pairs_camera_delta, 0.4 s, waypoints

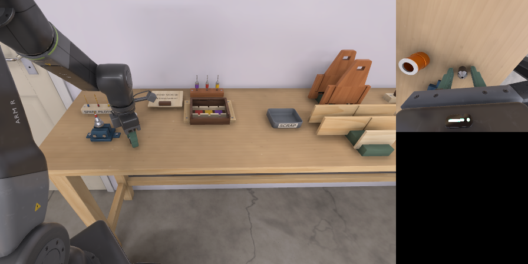R -222 24 702, -2 74 67, 52 58 -63, 42. Base. Camera 1362, 1 -75 -67

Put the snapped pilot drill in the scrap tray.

position x=-5 y=-64 z=-55 rotation rx=-0.2 ry=-0.7 rz=-0.7 | base forward=+0 left=+0 turn_left=+0.0
